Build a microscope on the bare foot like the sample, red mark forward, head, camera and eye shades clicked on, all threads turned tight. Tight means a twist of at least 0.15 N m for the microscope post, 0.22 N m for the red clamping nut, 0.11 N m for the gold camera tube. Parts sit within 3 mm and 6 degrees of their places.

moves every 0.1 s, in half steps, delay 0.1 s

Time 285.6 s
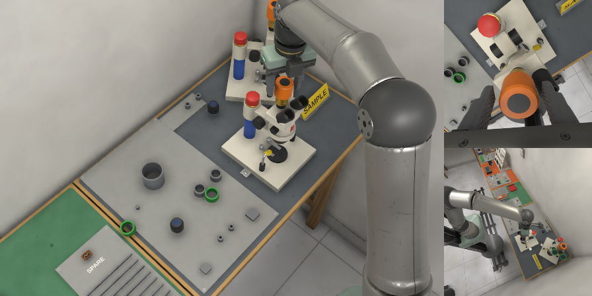C556 R534708432501600499595499530056e557625348

hold
R500496500
R500478500
R499454502
R487432512502504501500
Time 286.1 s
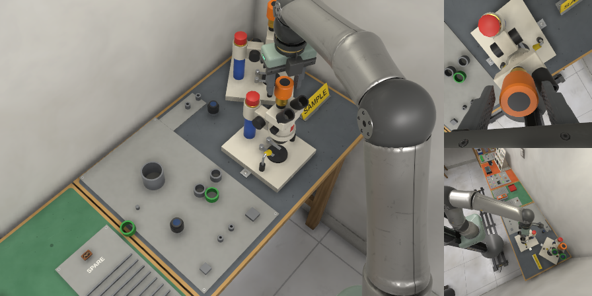C556 R534706432501600499595499530056e557625348

R469430525502510501500
R442470547504520500500
R419518567507528499500
R413556570510532498500
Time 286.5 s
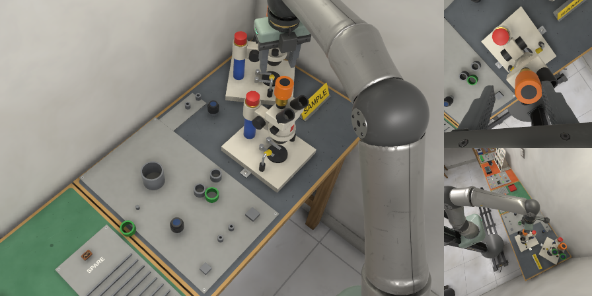C556 R527694438500600501598499522056e554627351

R420574565512534499500
R431588557512534499500
R441598551511534501500
R448606545511534501500
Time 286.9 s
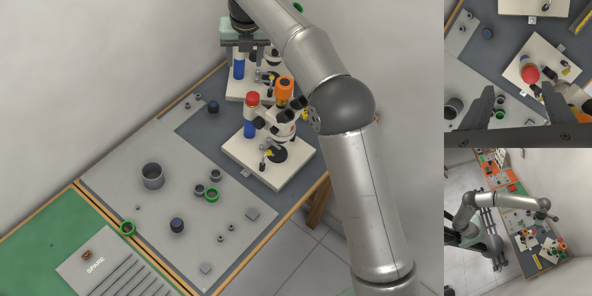C556 R510708452503600508600497497056e542641364

R452610541512534499500
R453614539512534499500
R456610538512532499500
R461602536509530500500
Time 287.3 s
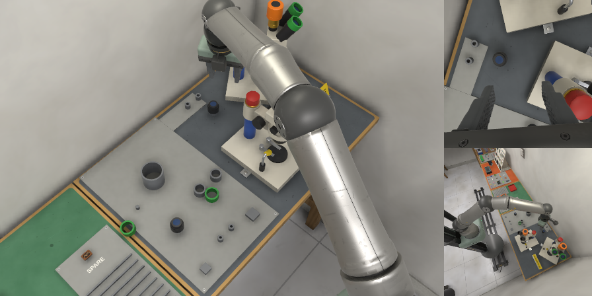C556 R499732461506599514596498472056e531656372

R466590532509524500500
R480568521506516501500
R492546512
R501524507502502501500
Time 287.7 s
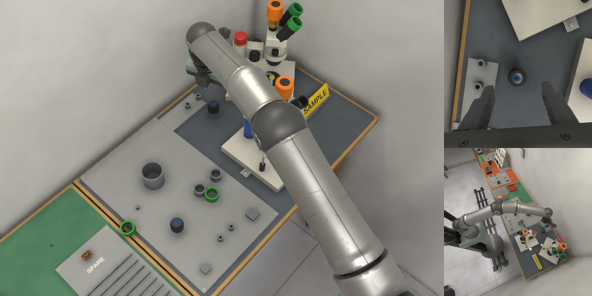C556 R492751468510598518589500455056e524672377

hold
hold
hold
R498522495500500500492
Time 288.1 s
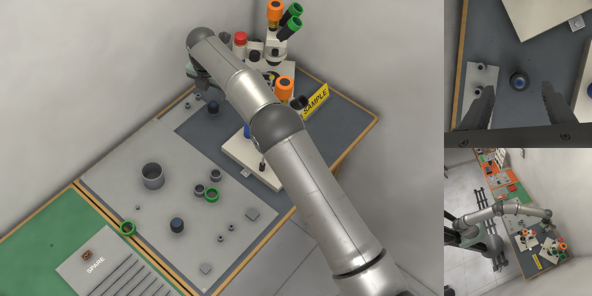C556 R493754469509598519589500454056e524674378

R496544489
R498560495
R503562504
R506554505
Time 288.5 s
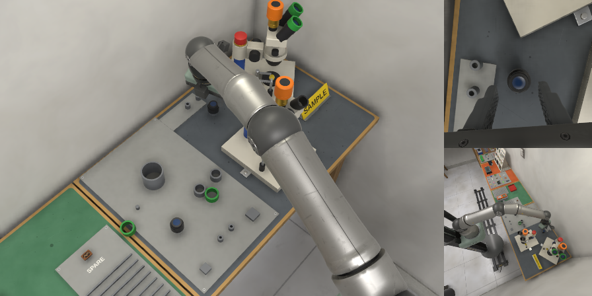C556 R492762468509598519589500454048e523677378

R504536506
R501516503
hold
hold
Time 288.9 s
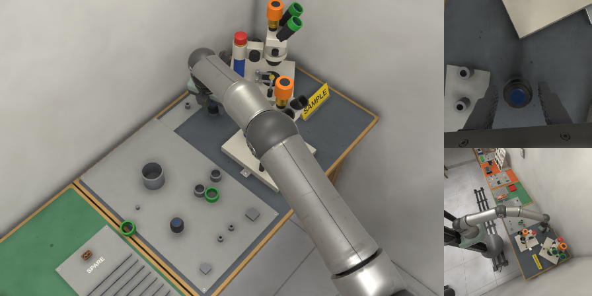C556 R493770469510598519589500454048e523682380

R500500500
R500500500498498499460
R500500500498498499460
R500502500500500500464
hold
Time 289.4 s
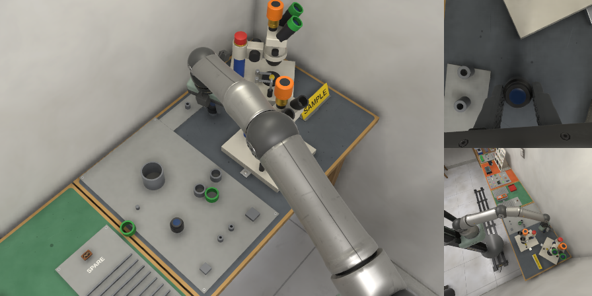C556 R493770469510598518589500455032e523683380

R500498500
R501480498
R503454499
R506428496503502504500
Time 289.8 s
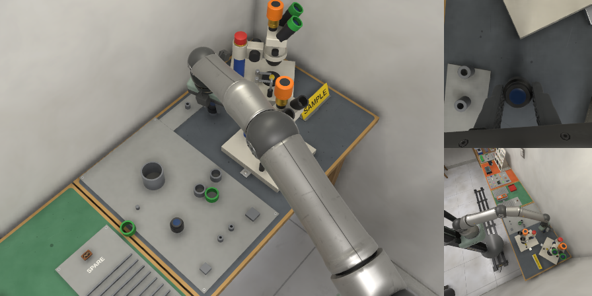C556 R493769469510598518589500454032e523681380

R509410496504506506500
R512390490505508507500
R515378488506508510500
R516372486506508510500
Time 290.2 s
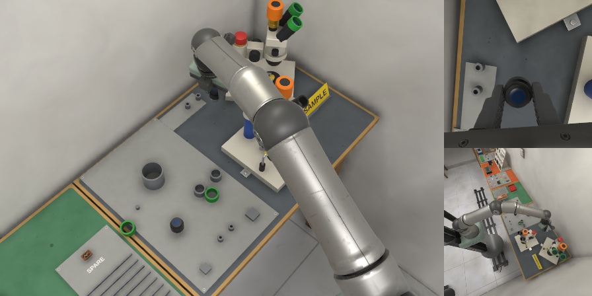C556 R495750467506598521587505451032e526667375

R517370488506508510500
R515372488506508510500
R518370487505508512500
R517372488505508512500
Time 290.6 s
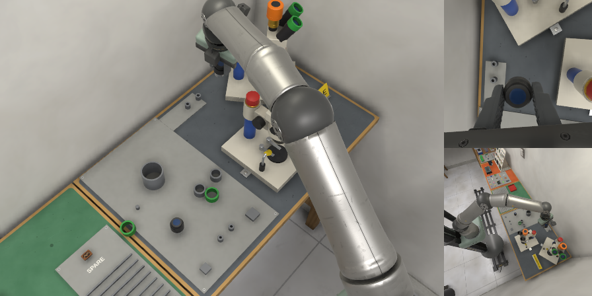C556 R498721464500597526583514447032e532649367

R520372488506508510500
R532380476506508510500
R549390465507510513500
R572414451507510513500
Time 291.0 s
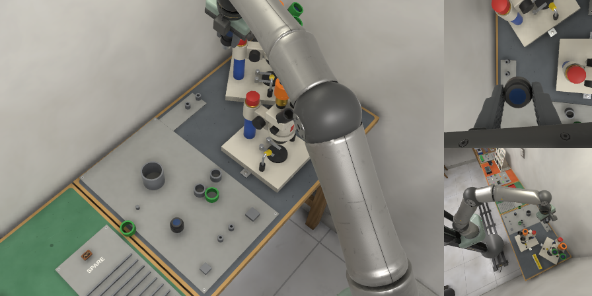C556 R503693461494595531578524443032e539637358

R587442439507510513500
R598472431507510513500
R602494426505508512500
R602516426505508512500
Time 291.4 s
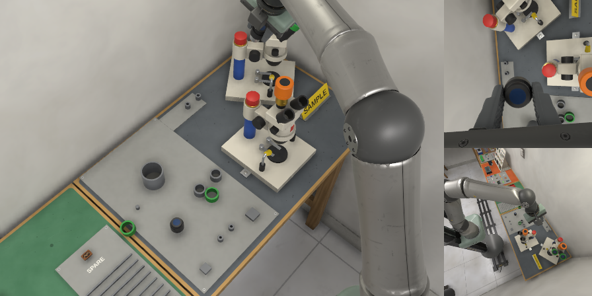C556 R521680448487592537571535439032e553621339

R601534430506508510500
R589556435506508510500
R575578444505508512500
R558588460504508509500
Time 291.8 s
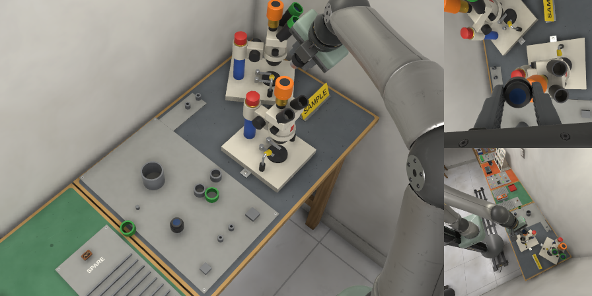C556 R543687432481588543564544437032e566614320

R540586475504508506500
R513568493
R495544506
R490522506
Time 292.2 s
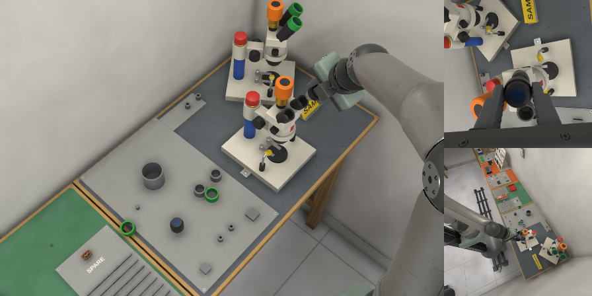C556 R551704426479586547558550435032e568613318

R495508502
hold
hold
hold
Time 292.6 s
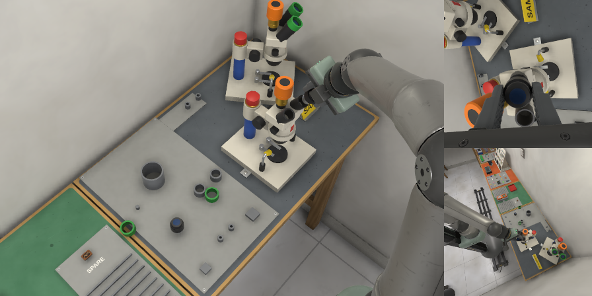C556 R550707427479586547558549435032e567614320

R499504502502500501500
R496508503
R496510503
R496508503
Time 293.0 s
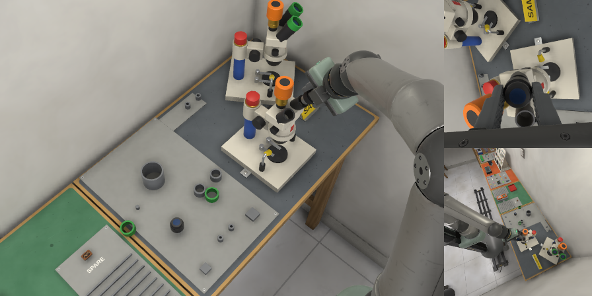C556 R550708428479585547558550435032e567614321

R496508503
R496508504
R496508504
R496508503
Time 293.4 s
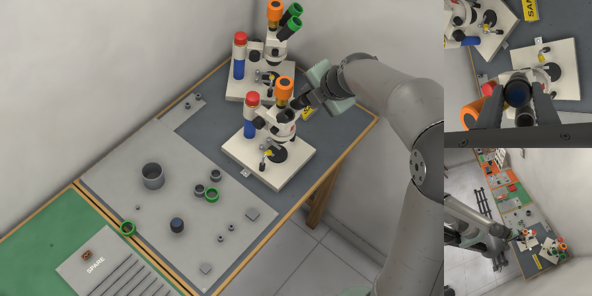C556 R549710428479586547558550435032e566614323

R496508503
R496508504
R496508504
R496508503
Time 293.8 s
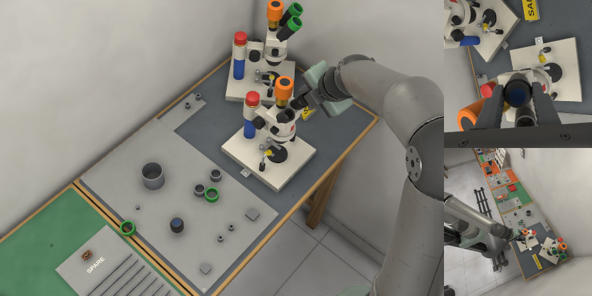C556 R548712429479586547558550435032e566615324

R496508503
R496510503
R498506504
R499504502
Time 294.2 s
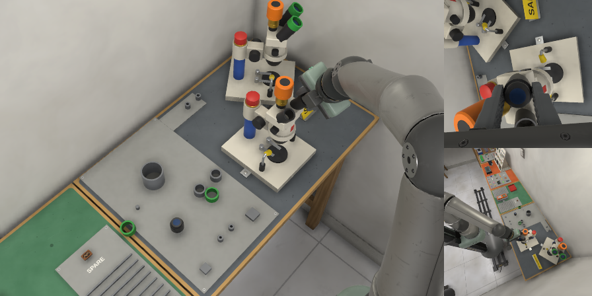C556 R547714430479585547558550435032e565615326

hold
hold
R500500500
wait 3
R500500500500500500516
hold
hold
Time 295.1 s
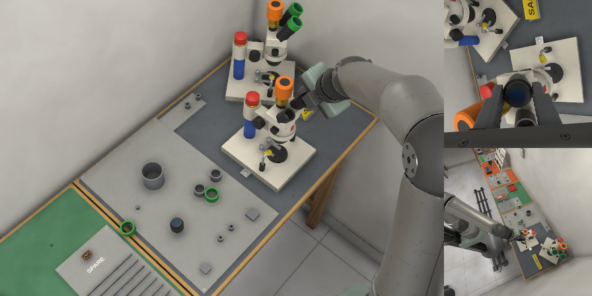C556 R547714430479585547558550435047e565615326

hold
R502494496
R505476487
R499472466499492497500
R476490436497474492500
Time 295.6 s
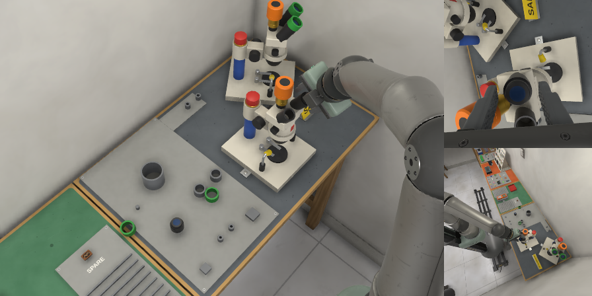C556 R548712429479585547558550435048e566614324

R453516416496460487500
R436538405494450481500
R433550403495446479500
R428554403494444481500
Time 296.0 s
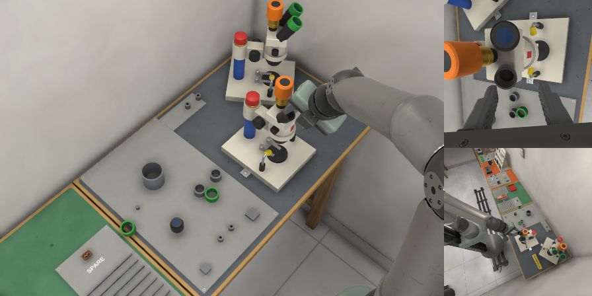C556 R539714412475589539578542453048e568613315

R424552407492444480500
R418552418493442478500
R411554428493442478500
R404554442492442480500
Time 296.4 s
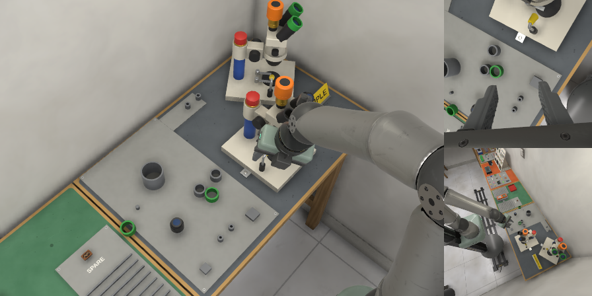C556 R522726392476594524596527490048e565613315

R397552456494442481500
R391550467494442481500
R389548475494444481500
R387550483495446479500
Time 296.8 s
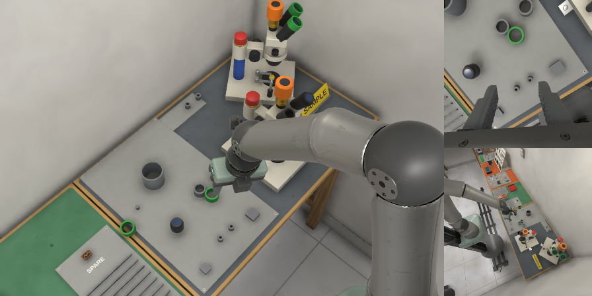C556 R499737382484598510594512532048e551617326

R392548483494448481500
R400544485495452484500
R422538490497460487500
R454538493499476493500
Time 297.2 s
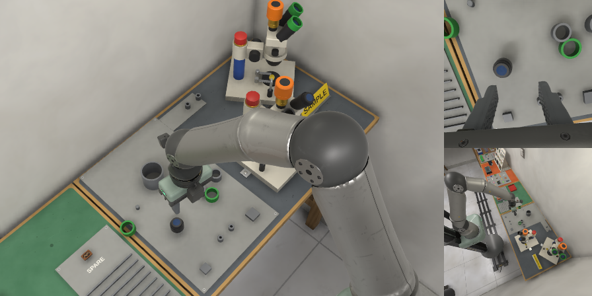C556 R476748378497600501575502566048e531628337

R483532498499492497500
R495516502
hold
hold
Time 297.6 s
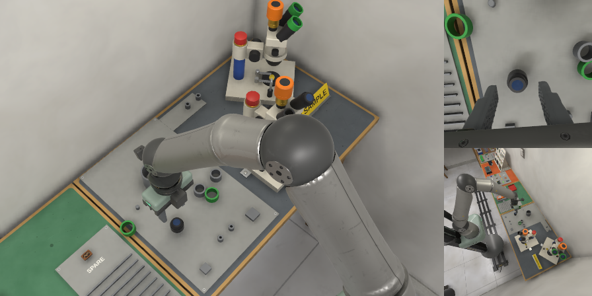C556 R470754377500600500568499574048e524634340

hold
R508520493500498500500
R513542487
R513558488
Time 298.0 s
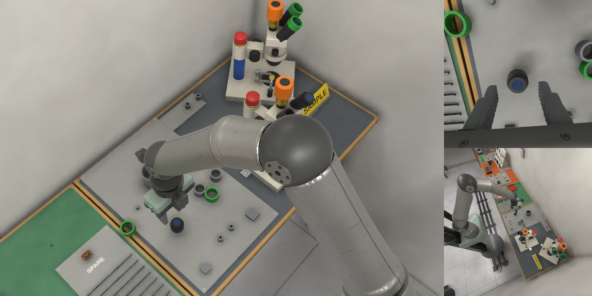C556 R471757376500600500567500574048e524634340

R508564493
R504552497
R501536498
R500516500
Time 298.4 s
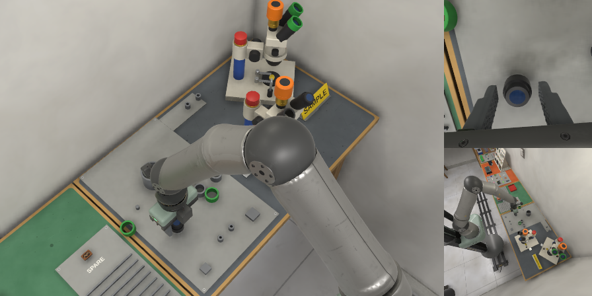C556 R472769375500600500567500574048e519639343

hold
hold
R500500500
R500500500499500502460
R500500500499500502460
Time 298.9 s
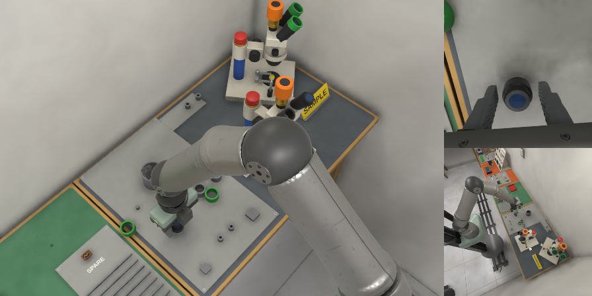C556 R472770375500600500567500574048e518640344

R500500500500500500460
R500500500500500500490
R500496500500500500490
R502478501500500500490
